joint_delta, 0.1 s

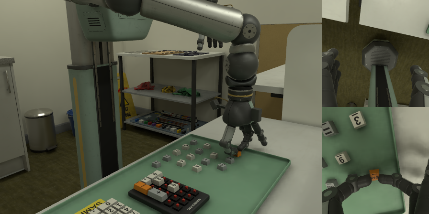R joints 79 28 -99 64 -71 -2 54, 621 -223 15, 1 2 -100, 30 95 2, 10, tips 0 -15 129, 23 95 136, 0 12 130, -23 95 135. L joints 127 27 -110 128 -68 24 -81, 400 96 276, 0 0 -100, 0 -100 0, 126, tips 0 76 145, 23 -74 147, 0 -74 147, -23 -74 147. Torso joints 706. Base. Camera 799 -882 327, -51 81 -27, 85 53 -2

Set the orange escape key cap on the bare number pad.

R522518495523487512500490t500504498i500498502m500496498r500497502 L500499500500500500501500 B500500500
